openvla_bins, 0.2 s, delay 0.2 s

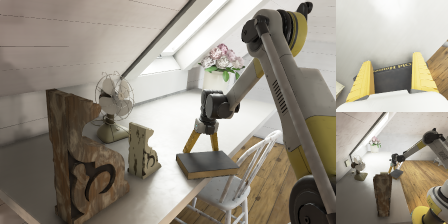R 140 180 1053, -11 89 44, 97 -1 26, 111. Camera 502, 8 -95 -32

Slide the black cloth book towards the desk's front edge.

129 111 124 126 126 138 248
